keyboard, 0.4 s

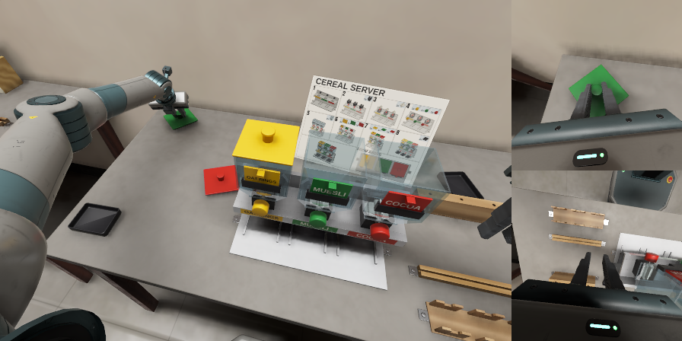R 428 398 207, 0 100 0, -97 0 24, 29. L -314 605 849, -4 81 58, 100 0 7, 24. Base. Camera 635, 0 75 66, 100 0 0

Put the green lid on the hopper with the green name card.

L> d47 r58 s51 k1 e5 x10
